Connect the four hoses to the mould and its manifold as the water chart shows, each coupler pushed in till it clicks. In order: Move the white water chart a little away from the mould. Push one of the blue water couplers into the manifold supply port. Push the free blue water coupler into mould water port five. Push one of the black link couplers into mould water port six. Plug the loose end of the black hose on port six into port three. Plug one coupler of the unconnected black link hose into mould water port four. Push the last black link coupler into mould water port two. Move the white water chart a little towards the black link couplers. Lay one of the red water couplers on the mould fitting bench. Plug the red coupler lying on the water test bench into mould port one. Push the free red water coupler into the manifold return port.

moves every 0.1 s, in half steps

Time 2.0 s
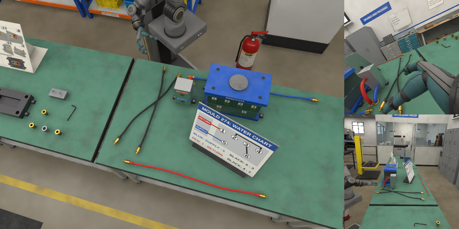C565 R452774478578537449443509418080t513490603i518589604m503590605e489718558

R501500498
R501496498
R501484498e500484500
R501466498e500466500
R501450498e502450501
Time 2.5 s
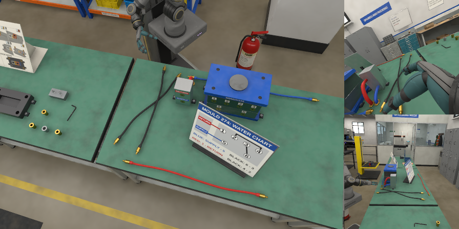C565 R452771478578537449443508418080t513490603i518589604m503590605e489717558

R501436498e505446504
R501434498e505446504
R501438498e503446503
R501442498e501446503
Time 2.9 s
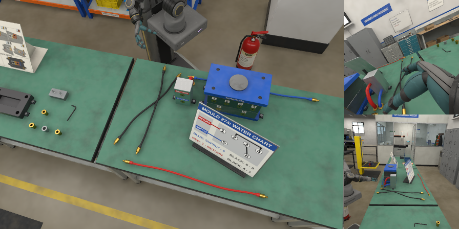C565 R452761478578537449443508418080t513490603i518589604m503590605e490708558

R501448498e500446500
R501448498e500446500
R501450498e500446500
R501448498e500446500
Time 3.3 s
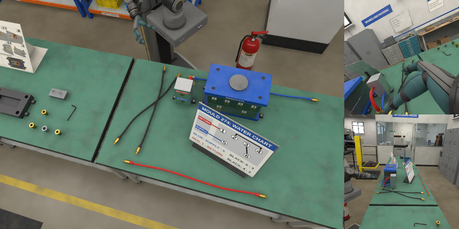C565 R452752478578537449443508418080t513490603i518589604m503590605e490699558

R503454499e497446497
R503468499e494454494
hold
hold
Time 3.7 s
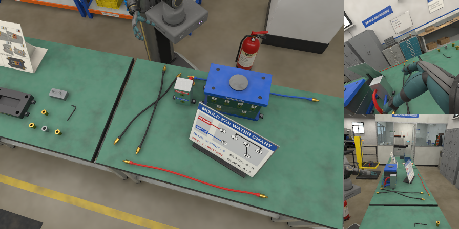C565 R452746478578537449443509418080t513490603i518589604m503590605e489691558

hold
hold
B501501498
B505506491
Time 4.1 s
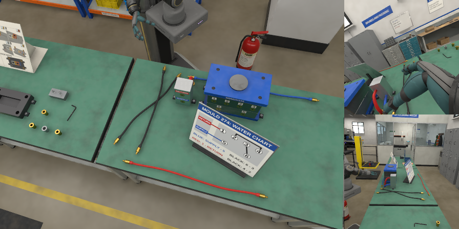C565 R452746478578537449442509419080t513490603i518589604m503590605e489691558

B511512481
B517519471
B523525462
B529531452
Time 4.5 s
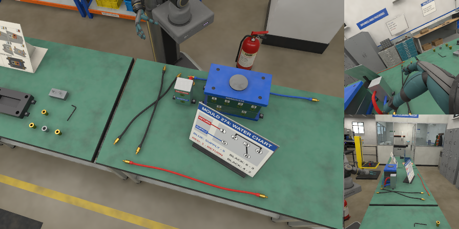C565 R456746480573537442435509424080t513490603i518589604m503590605e499691556

B534535444
R503500496 B538539437
B542543430
B546547425
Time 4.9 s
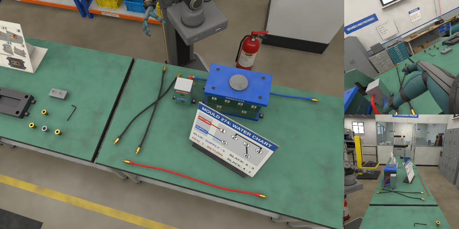C565 R465746483560537429422509438080t513490603i518589604m503590605e520691550

B549549421
B550550418
B551551416
B551551416
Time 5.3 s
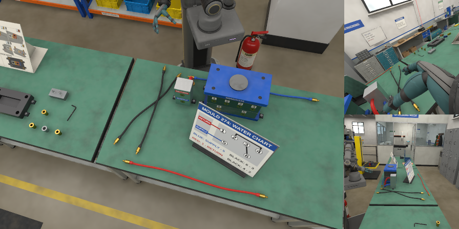C565 R477746484541537417409508459080t513490603i518589604m503590605e546691536

B551550418
B549549421
B546547424
B543544429
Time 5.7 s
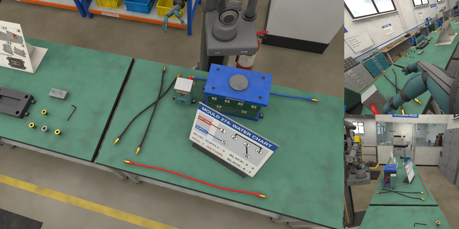C565 R488746482521537410402508480080t513490603i518589604m503590605e567691517

B540540435
R496500497 B535536442
B530531450
B524526459
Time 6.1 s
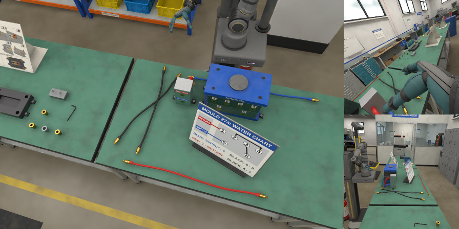C565 R495746479506537407400508496080t513490603i518589604m503590605e580691500

B518520469
B512514479
B506507489
hold
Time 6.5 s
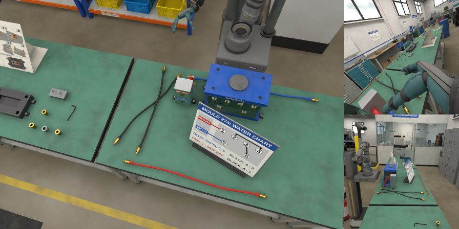C565 R498746478501537407400508502080t513490603i518589604m503590605e584691492

hold
hold
hold
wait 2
E503501
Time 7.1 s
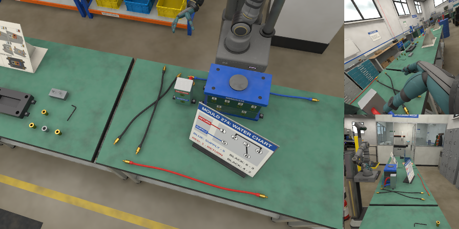C565 R497746479502537407400508502080t513490603i518589604m503590605e584691492

E521507
E551517
E580527
E593531
